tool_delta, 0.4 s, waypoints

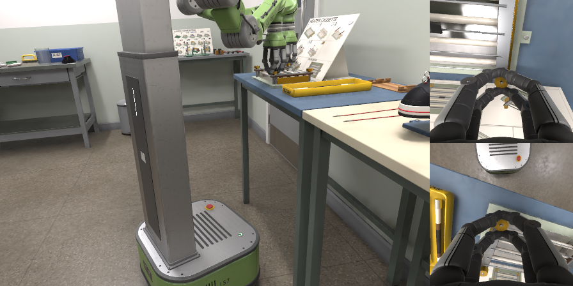R 232 168 1263, 0 100 0, -49 0 87, 0, tips 19 -3 146, 18 4 146, -18 3 145, -18 -3 145. L 346 168 1516, 1 100 0, -22 0 98, 0, tips 19 2 145, 18 -4 145, -18 -2 144, -18 4 145. Base. Camera 1055, -2 35 94, 100 6 0

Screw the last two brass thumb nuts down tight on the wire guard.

R500501499500500611501t499514492i500478487m500480489r500518490 L500500500500500612500t499488493i500519489m500518489r500480489 B500500500
